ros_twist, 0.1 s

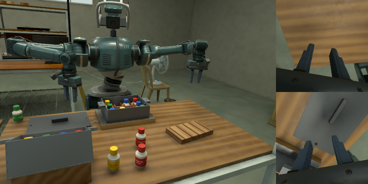R 306 -291 140, 1 0 -100, -70 -71 -1, 40. L 388 413 225, -1 0 -100, -35 -94 0, 33. Base. Camera 1243 -317 492, -87 37 -32, 37 93 6

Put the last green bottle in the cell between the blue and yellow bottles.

right_twist: {linear: {x: -0.104, y: -0.262, z: -0.006}, angular: {x: 0.01, y: -0.01, z: -0.13}}
right_gripper: {position: 0.041}
left_twist: {linear: {x: 0.000, y: 0.000, z: 0.000}, angular: {x: 0.00, y: 0.00, z: 0.00}}
left_gripper: {position: 0.033}
cmd_vel: {linear: {x: 0.000, y: 0.000}, angular: {z: 0.00}}
